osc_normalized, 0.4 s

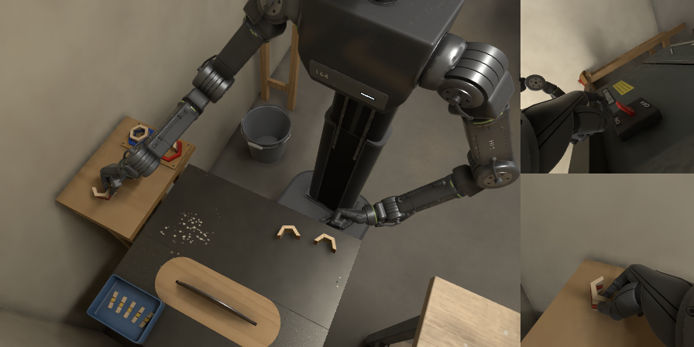R 577 -479 931, 50 -5 -86, -2 -100 5, 0, tips 12 31 105, 13 47 105, 6 37 55, -8 34 50, -17 33 45. L 272 121 820, 96 -14 -26, 14 99 0, 0, tips 28 -65 79, 24 -92 102, 4 -33 53, -8 -31 49, -19 -31 46. Base. Camera 691 181 1878, -39 -30 -87, -58 81 -2

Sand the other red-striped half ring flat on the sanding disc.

[-0.050, 0.165, 0.148, 0.001, -0.001, 0.364, 1.00, 0.000, 0.000, 0.000, -0.001, 0.002, 0.006, 0.000, 0.001, -0.009, -0.006, -0.001, -0.010, -0.002, 0.007, -0.003, 0.000, 0.000, 0.000, 0.000, 0.000, 0.000, 1.00, 0.000, 0.000, 0.000, 0.000, 0.000, 0.000, 0.000, 0.000, 0.000, 0.000, 0.000, 0.000, 0.000, 0.000, 0.000, 0.000, 0.000, 0.000]
